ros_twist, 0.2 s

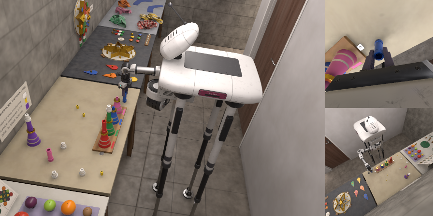R 498 -348 75, 0 0 -100, -36 -93 0, 25. Base. Camera 197 1242 1301, 0 -77 -63, -99 -10 12

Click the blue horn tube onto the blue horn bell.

twist: {linear: {x: 0.003, y: 0.015, z: 0.135}, angular: {x: 0.00, y: 0.00, z: 0.00}}
gripper: {position: 0.015}
cmd_vel: {linear: {x: 0.000, y: 0.000}, angular: {z: 0.00}}
